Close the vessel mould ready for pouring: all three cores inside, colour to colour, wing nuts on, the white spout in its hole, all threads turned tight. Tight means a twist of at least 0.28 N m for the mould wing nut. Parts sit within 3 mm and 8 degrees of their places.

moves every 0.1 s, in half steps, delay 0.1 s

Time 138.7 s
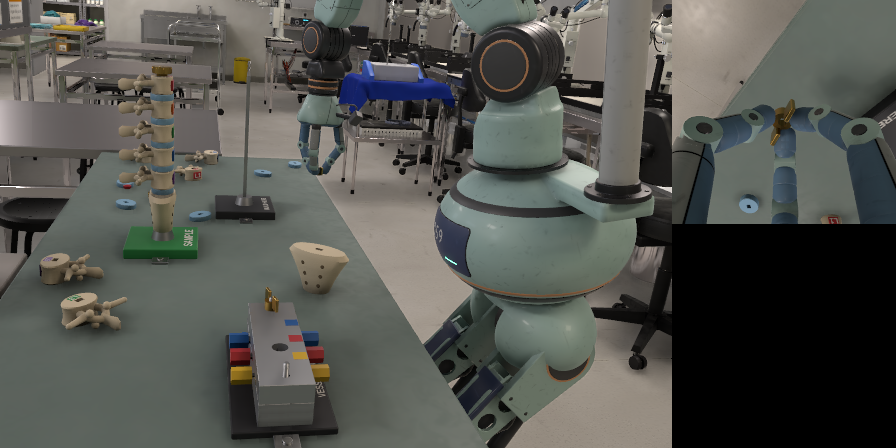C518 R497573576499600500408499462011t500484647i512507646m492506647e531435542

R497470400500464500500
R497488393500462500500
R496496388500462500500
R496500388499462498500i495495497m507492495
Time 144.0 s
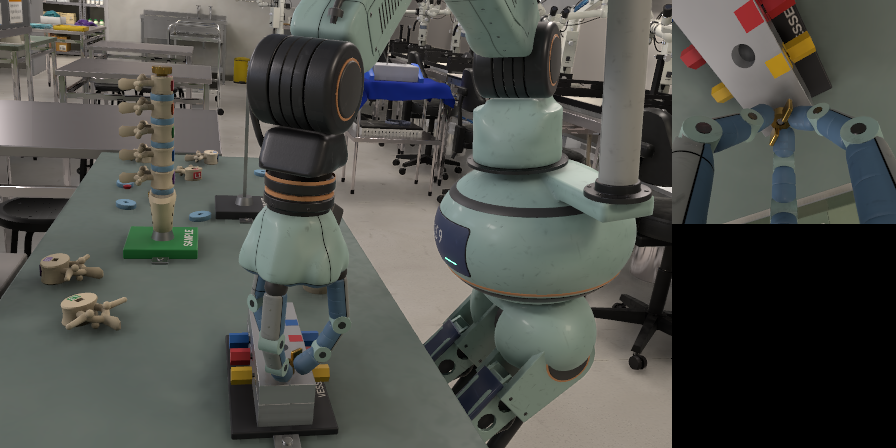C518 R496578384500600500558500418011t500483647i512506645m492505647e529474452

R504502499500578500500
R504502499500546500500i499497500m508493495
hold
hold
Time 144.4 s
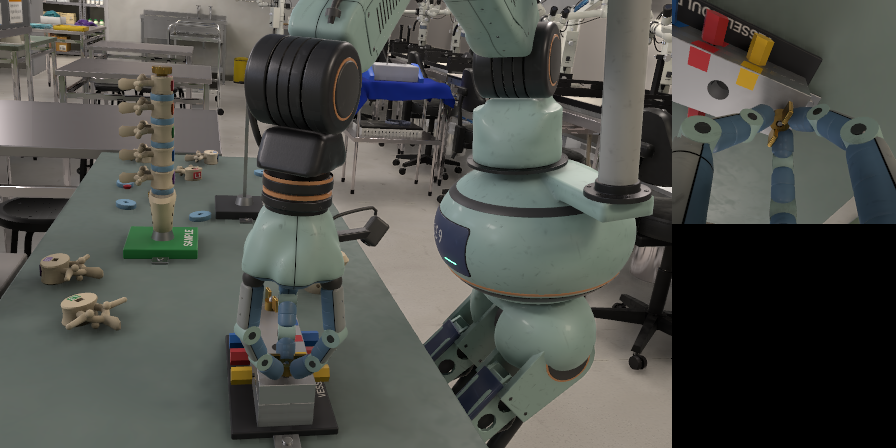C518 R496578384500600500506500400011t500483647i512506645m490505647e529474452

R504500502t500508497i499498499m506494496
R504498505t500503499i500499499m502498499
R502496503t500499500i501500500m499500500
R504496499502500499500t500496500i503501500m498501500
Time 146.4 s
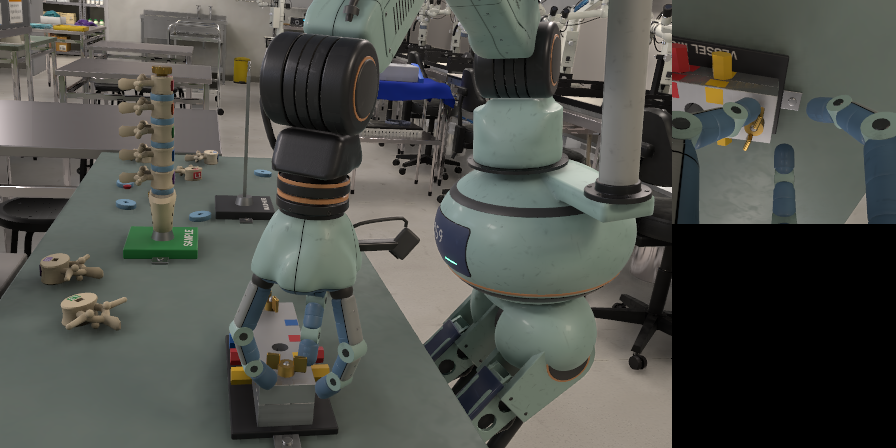C518 R499578378500600500482500402043t500470647i525514647m475515647e531477449

R451502483499510498500
R447502511500508500500t500503500
R462500535500508500500t500503499
R484500551500508500500
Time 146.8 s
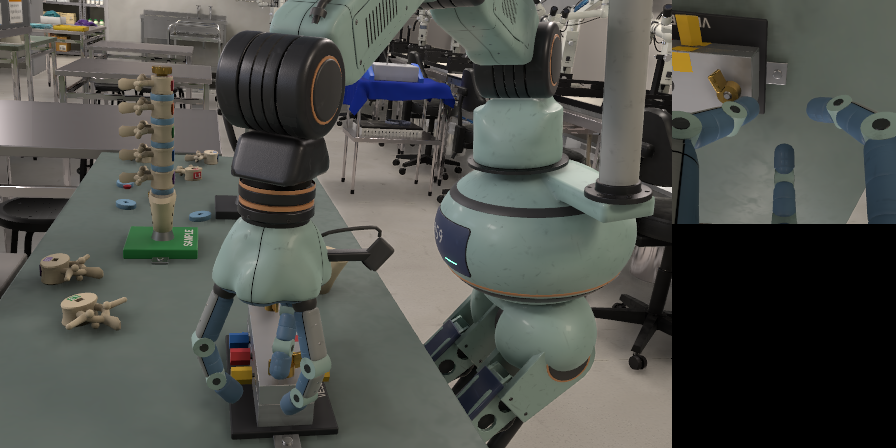C518 R490578375500600500474501404041t500472647i525514647m475515647e527485448

R516500546498508501500
R540500532500510500500
R548500503500510500500
R541500475500508500500t500497501
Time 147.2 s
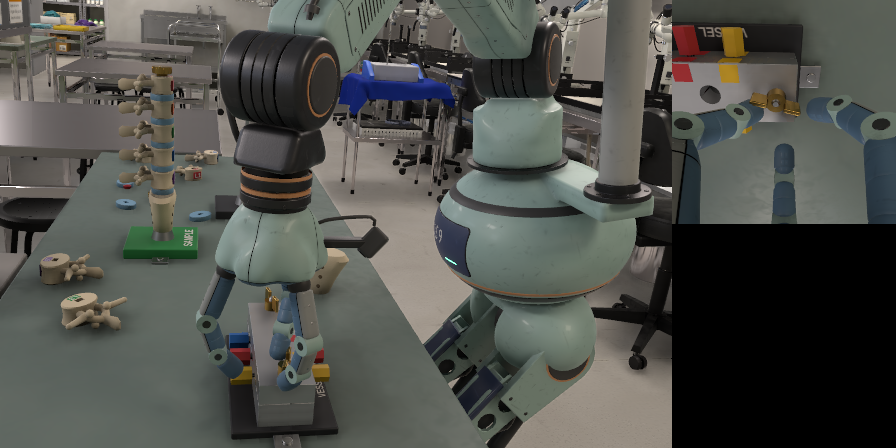C518 R494578383500600500467500406041t500473646i525514647m475515647e529475451

R521500455502508499500
R493502449500510500500
R467502462500510500500
R450502486500510500500
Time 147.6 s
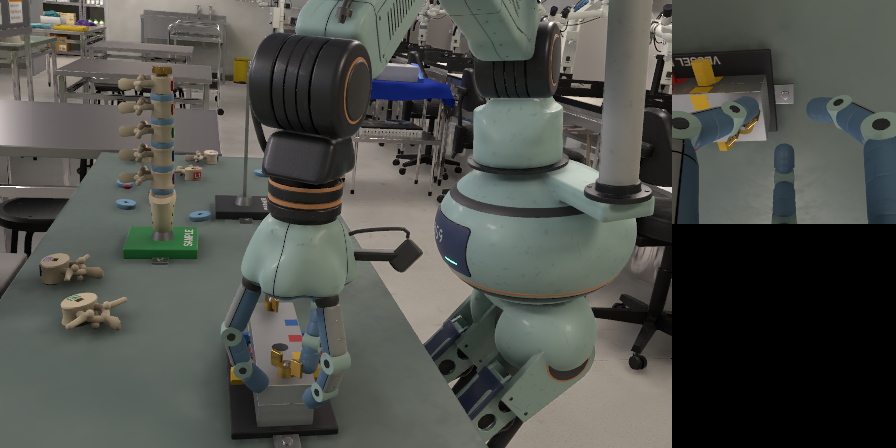C518 R497578375500600500461500408043t500469647i525514647m475515647e531481447

R451500516498510501500t500503500
R463500540498508501500t500503499
R491500550500508500500t500502499
R517500548500510500500
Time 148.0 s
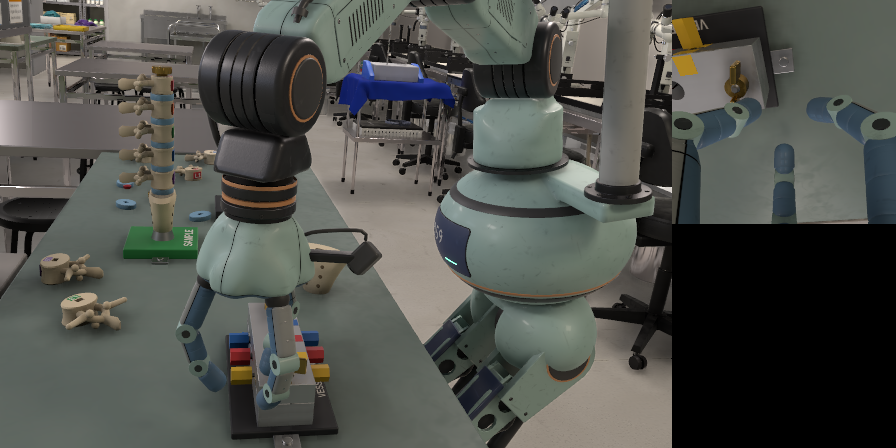C518 R488578378500600500454500411041t500473646i525514647m475515647e526482450

R540500527500508500500
R551500500500508500500t500497501
R539500472500510500500
R520500454502510499500t500497501
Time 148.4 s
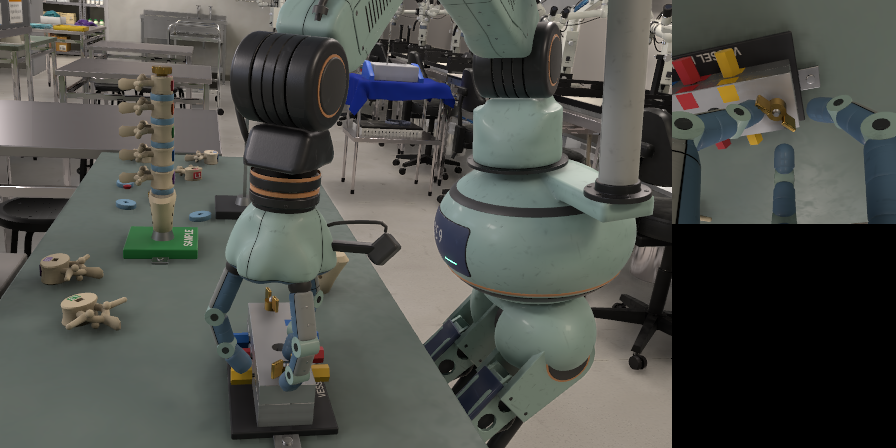C518 R494578383500600500449500414040t500473646i525514647m475515647e529475452

R488502453502510499500
R463502463500510500500
R449502490498508501500
R450502517498508501500
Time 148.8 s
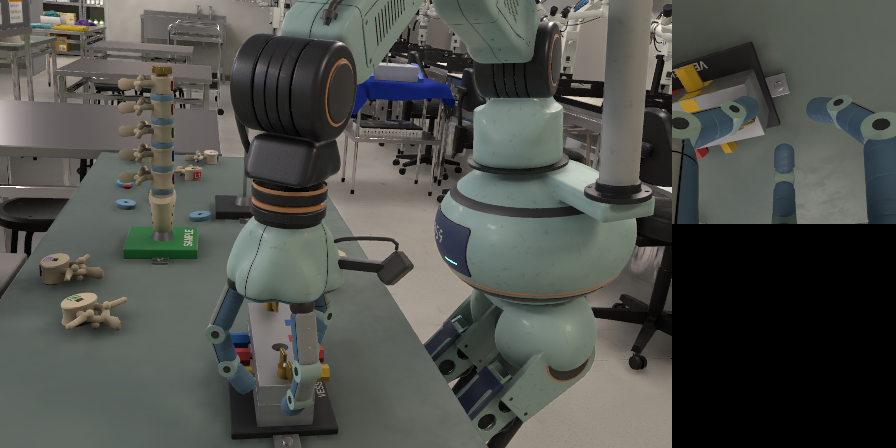C518 R493578374501600501442501418044t500469647i525514647m475515647e529485446

R468500540500510500500t500503500
R493500552500510500500t500502500
R521500539500508500500t500501500
R539500520500508500500t500499500
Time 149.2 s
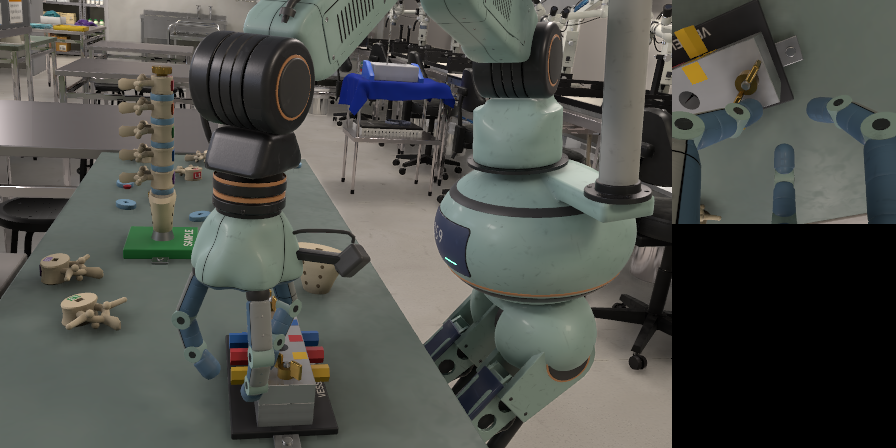C518 R486578381500600500436500423041t500473647i525514647m475515647e525482450

R531500506t500498500
Rt500497500
hold
Rt500497501
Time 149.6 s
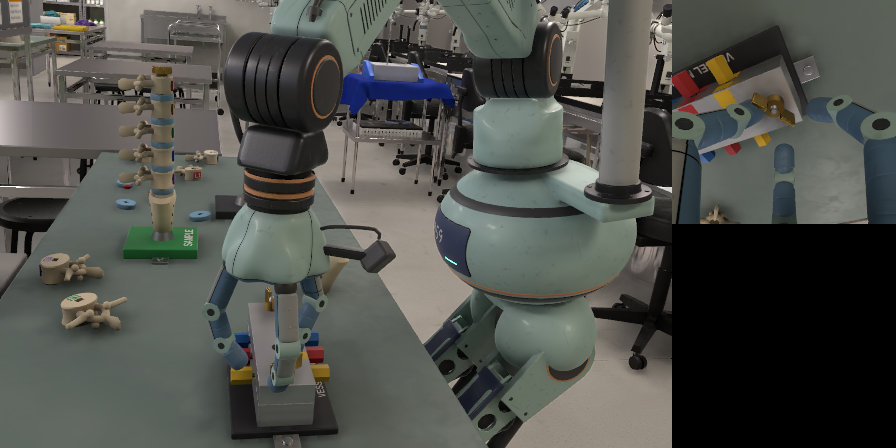C518 R492578384500600500434500425041t500473646i525514647m475515647e527476452

Rt500497501
hold
R502502503t500504501i495497500m505497500
R506502508500504500500t500505500
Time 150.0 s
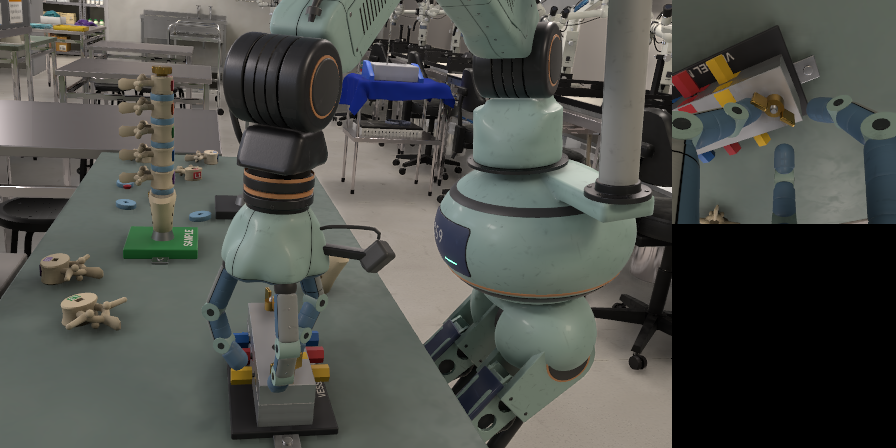C518 R492578384500600500434500425042t500471647i525514647m475515647e527476452

R509502511500510500500t500505500i495497500m505497500
R506502508500522500500t500506498i493496497m507496497
R504502505500538500500t500513494i483490491m517490491
R504502505500562500500t500519491i476486486m524486485
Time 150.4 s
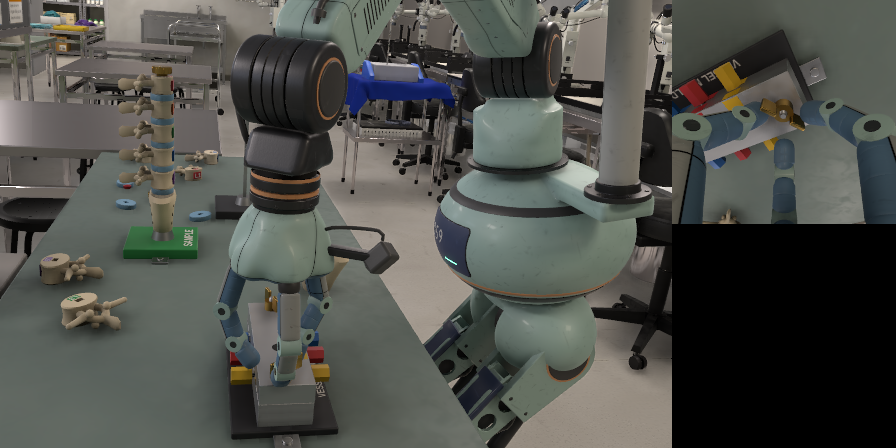C518 R493579386500600500425500434025t500479646i518510646m483510646e528474453

R504502505500580500500t500512495i484491491m515491492
R505500506500592500500t500502500i495496498m499500502
R505500506500598500500t500496503i499498500m491505507
R507502505501596502500t500495503i499499500m490505506
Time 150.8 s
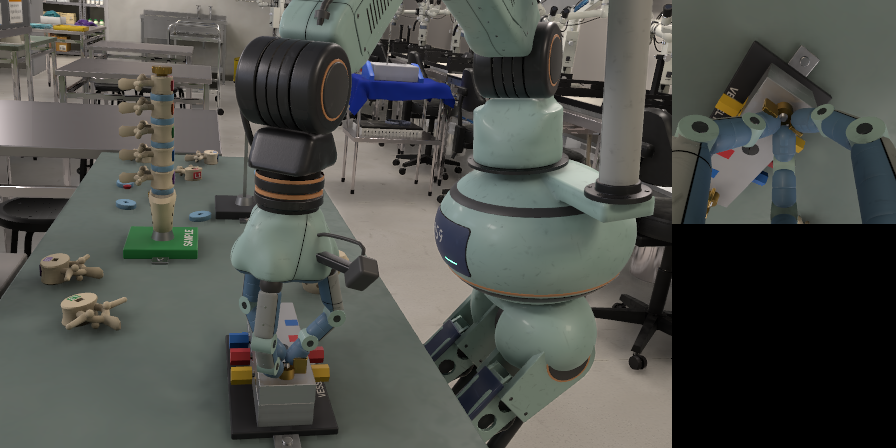C518 R494579386501600500402501481005t500488642i513508644m497502639e528473453

R508502504501592502500i498500500m493504504
R510502500500588500500t500495502i497501499m496503501
R509504498500582500500t500494502i496502499m497502501
R508504497500574500500t500494503i496502499m497502501
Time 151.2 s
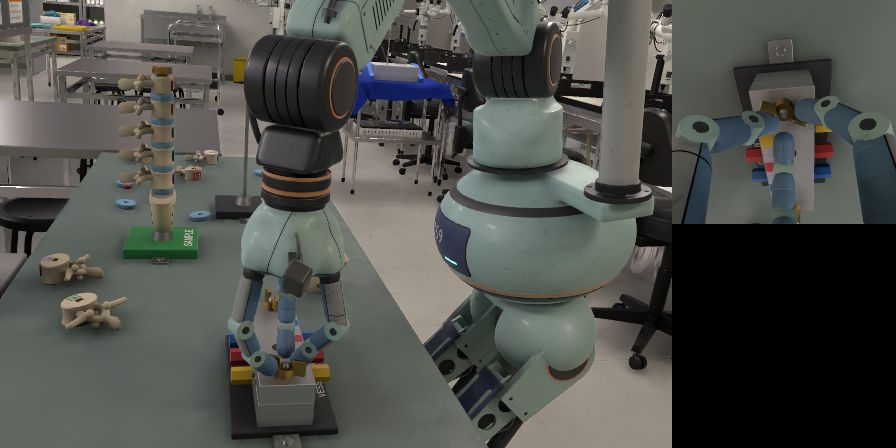C518 R496579388500600500417500555017t500487643i521507646m487508644e529471454

R508504494500568500500t500493503
R505504493500562500500i494504499m498501501
R503504490500554500500m498501501
R501504492500548500500i492505500
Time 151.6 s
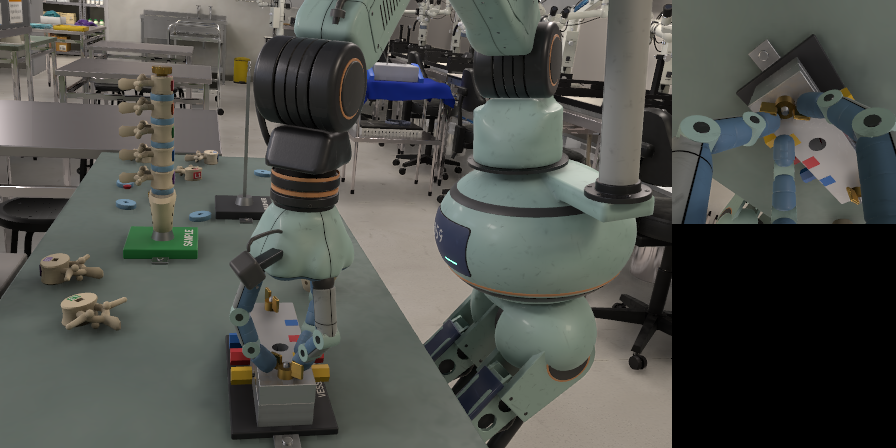C518 R497579388500600500447500585021t500488643i525505646m485509645e529471454

R498504491500540500500t500491504
R498502491500532500500
R497502492500524500500
hold
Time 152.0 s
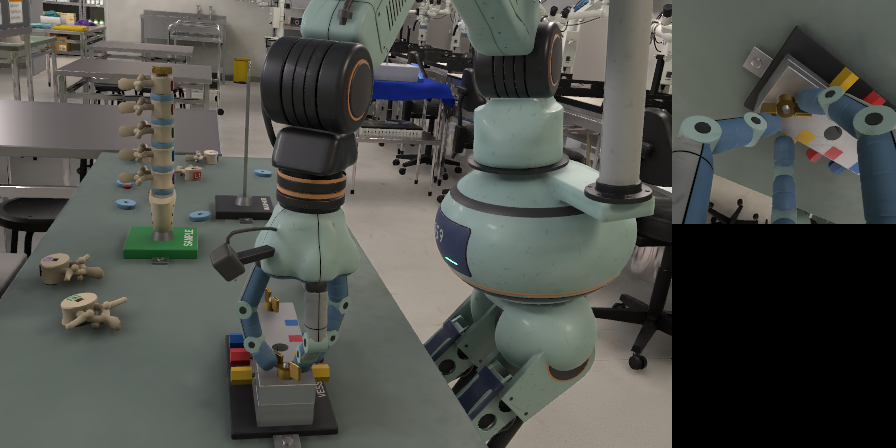C518 R499579387500600500474500597023t500489642i528504647m484510646e530471453

R493504495499506498500
hold
hold
R494504492500514500500
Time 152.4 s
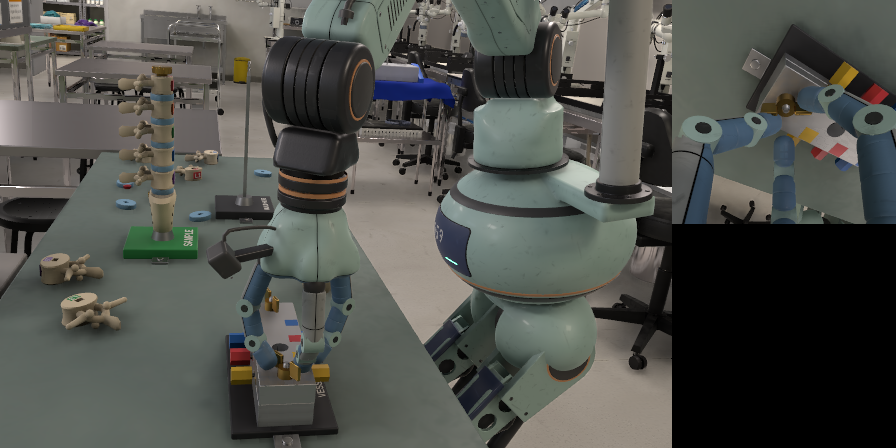C518 R499579387500600500479500598023t500489642i529504647m483510646e530471453

R494504492500528500500
R494504492499532498500
R492504493499530498500
R492504493499522498500
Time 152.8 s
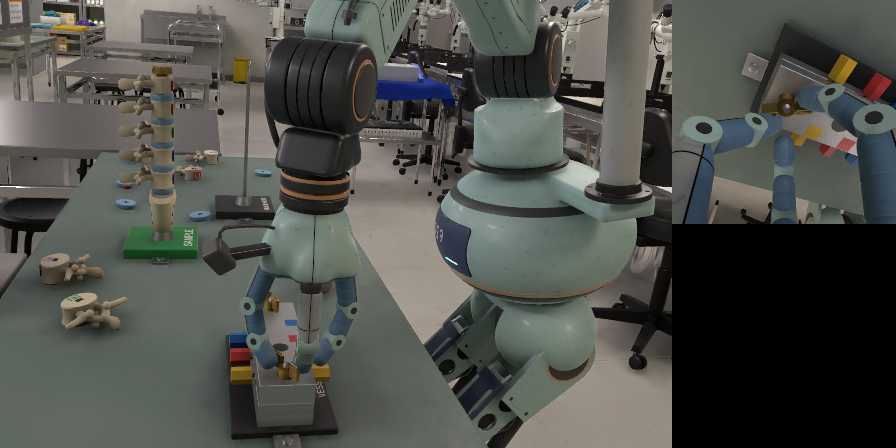C518 R499579387500600500494500600024t500490642i530503647m483510646e530471453

hold
hold
R491504495500514500500
R491504495500524500500
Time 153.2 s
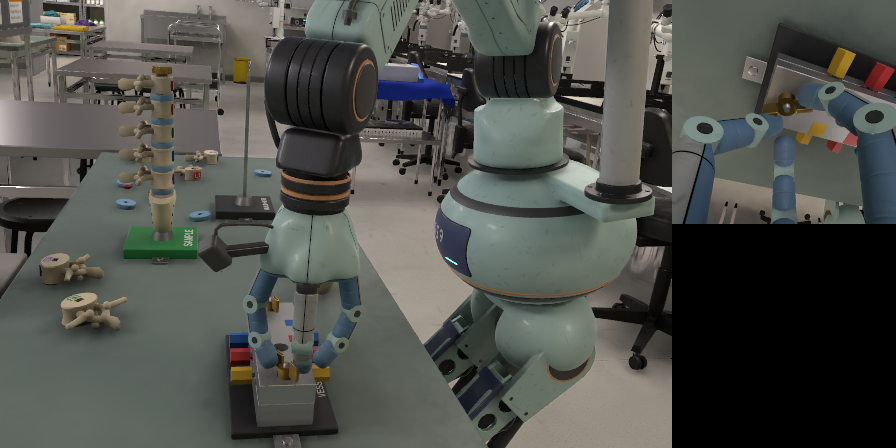C518 R499579386500600500503500600024t500490642i531502647m483510646e530471453

R491504495499526498500
R491504495499526498500
R489504496499518498500
hold
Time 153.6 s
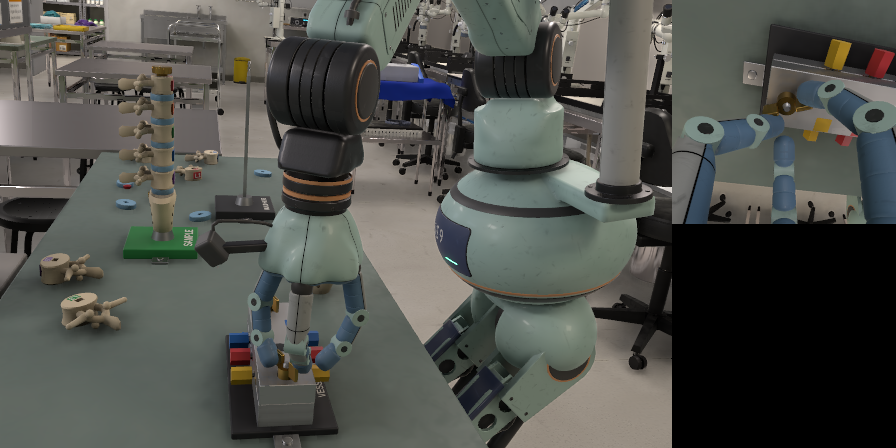C518 R500579386500600500519500598024t500492641i533501647m483510646e531471453

hold
R487504500500470500500t500487505i488505499m498501500
R485502504500436500500t500484505i490506499m496502500
R485496504499424498500t500482505i494506499m494503500
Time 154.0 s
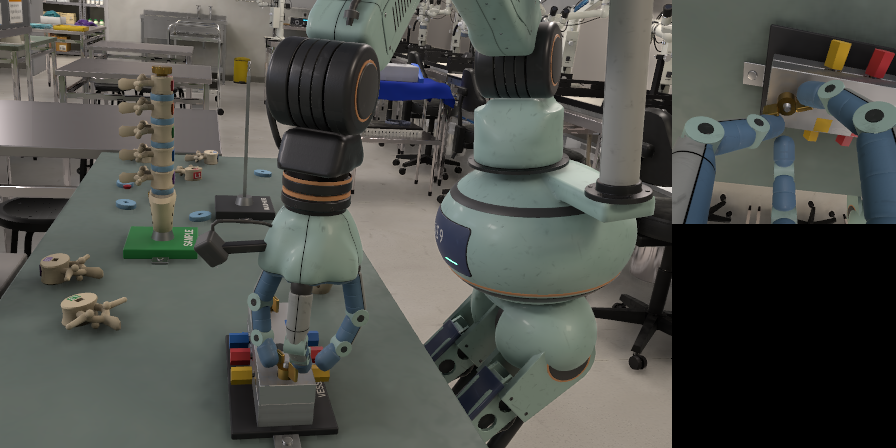C518 R499579386500600501510499600023t500491641i531502647m483510646e530471453

R488488502499428498500t500483505i497506500m494503501
R490476497499456498500t500483505i499506500
R487468500t500484504i497509500
R466466519498496501500t500487503i498505500
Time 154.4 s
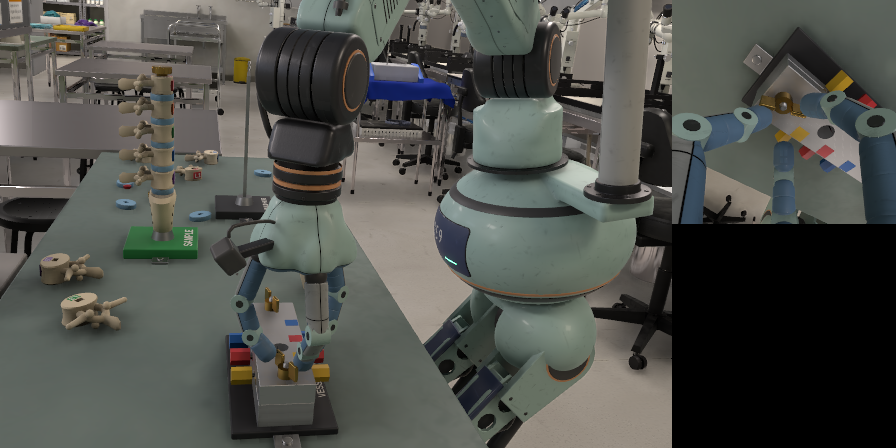C518 R498576387501600500464500593034t500479645i525509647m477513647e530470454

R444468542t500497501
R428478560500502500500t500503500
R418490565t500505499
R414498568500504500500
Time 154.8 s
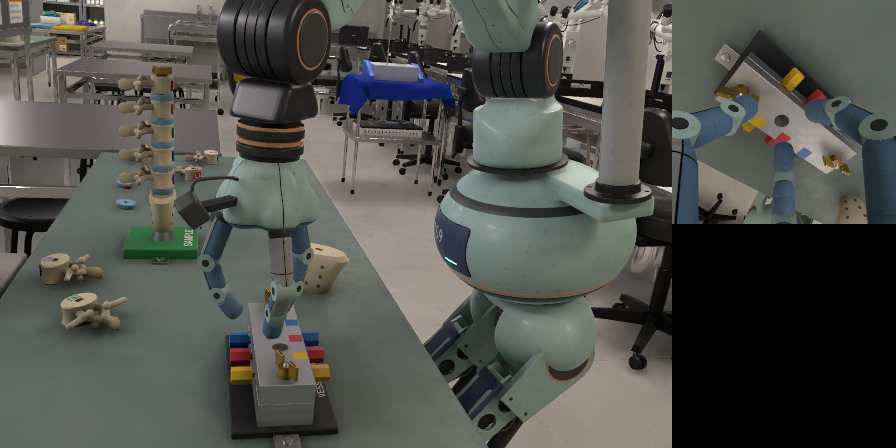C518 R487570395500600500463500593041t500469647i523514647m476513647e526465460

R412500570500506500500
R412500570501506502500t500501500
R412500570501506502500
R415500570502508499500
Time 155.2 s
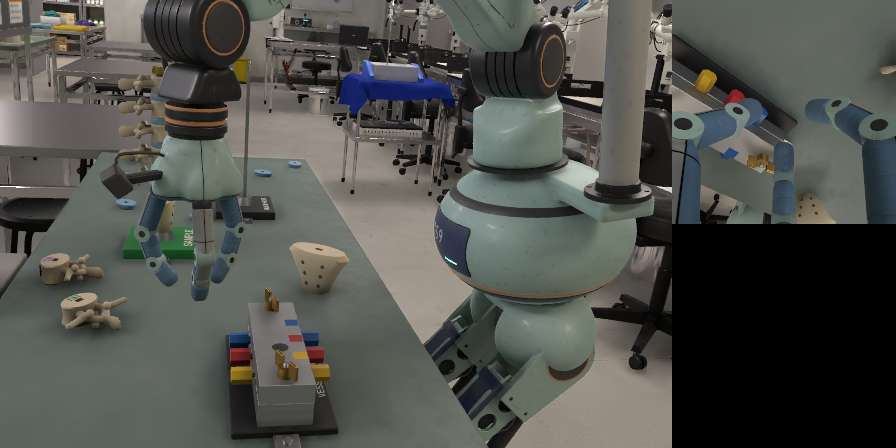C518 R465570412500600500467500594039t500472647i523514647m476513647e515467470

R415500570500508500500
R415502567501506502500
R414502568501506502500
R414500568500506500500
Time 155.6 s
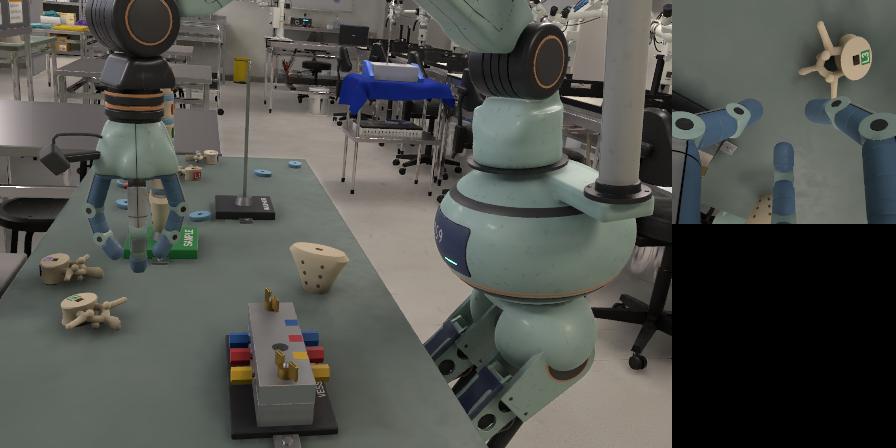C518 R448570425501600500471500596038t500473647i523514647m476513647e508470475

R414500568500506500500
R415502570501506502500
R416502571501506502500
R420500573501506502500
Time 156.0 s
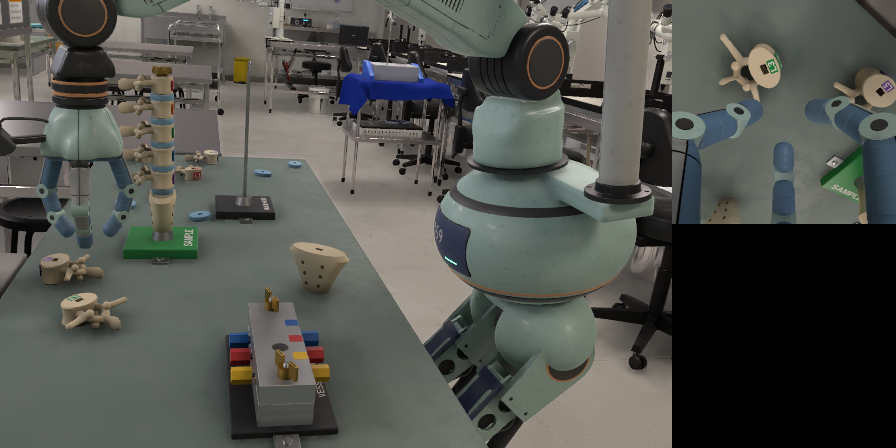C518 R429570440501600500476500597038t500473647i523514647m476513647e499480482

R425500580501508502500
R433500586500508500500
R444500590500506500500
R455502597501506502500
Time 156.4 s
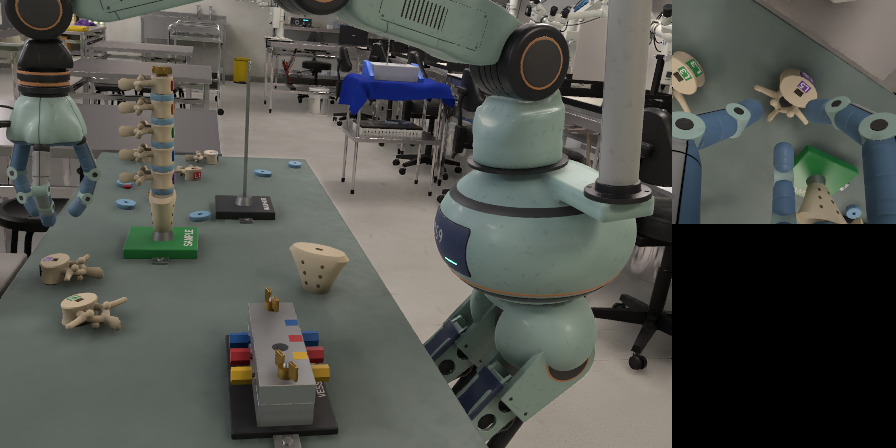C518 R410570460501600500482500598038t500473647i523514647m476513647e489496492

R462502604501506502500
R476500605500506500500
R488500607500506500500
R499498611500506500500
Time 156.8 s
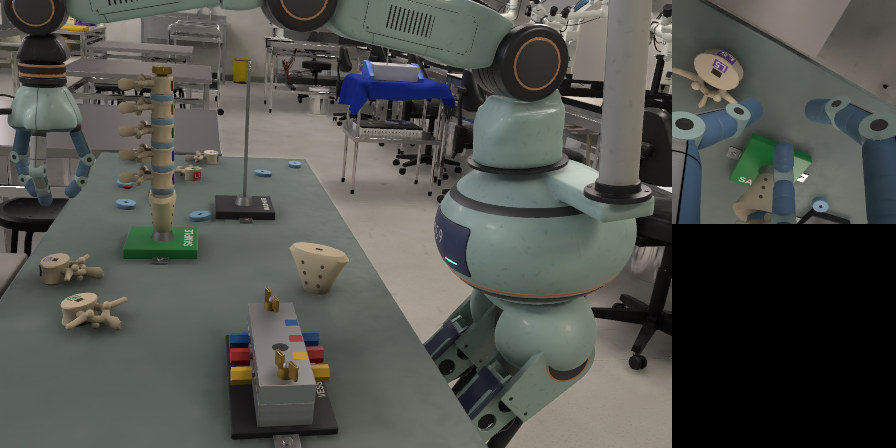C518 R403570483501600500486500599038t500473647i523514647m476513647e486494504

R507498609500506500500
R513498610501508502500
R516500610501508502500
R516500607500506500500
